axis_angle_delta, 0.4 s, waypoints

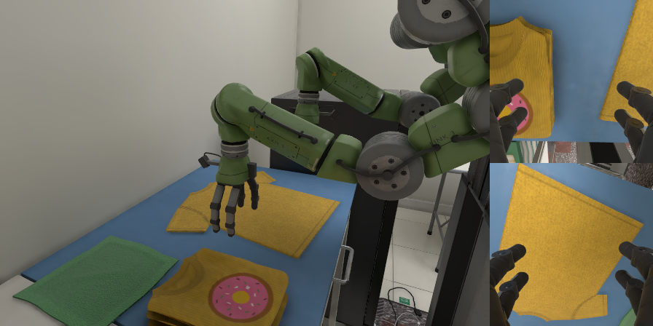R 357 -111 213, 2 6 -100, -29 96 6, 103, tips 18 -58 147, 18 61 147, -18 61 147, -18 -61 147. L 433 184 142, -1 0 -100, 0 -100 0, 103, tips 18 58 147, 18 -61 147, -18 -61 147, -18 61 147. Base. Camera 161 702 488, 41 -84 -35, -90 -43 -1

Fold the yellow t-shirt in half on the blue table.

right position: -0.2 2.1 -0.4; rotation: 0.20 -0.13 0.97 10.6; gripper: 8.4; thumb: 0.0 0.9 0.0; index: 0.0 -1.1 0.0; middle: 0.0 -1.1 0.0; ring: 0.0 1.1 0.0
left position: 4.8 0.9 2.1; rotation: -0.14 -0.97 0.19 0.2; gripper: 8.5; thumb: 0.0 -0.9 0.0; index: 0.0 1.1 0.0; middle: 0.0 1.1 0.0; ring: 0.0 -1.1 0.0
base: 0.0 0.0 0.0
